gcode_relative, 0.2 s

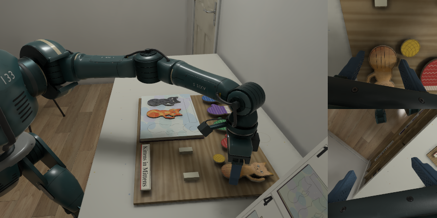R 312 -163 1134, 0 0 -100, 0 100 0, 110. L 630 275 835, 0 0 -100, -34 94 0, 68. Base. Camera 708 -182 1290, -45 72 -53, 86 51 -3

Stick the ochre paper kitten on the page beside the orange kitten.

T2 G91 G1 X0.0 Y0.0 Z-1.6
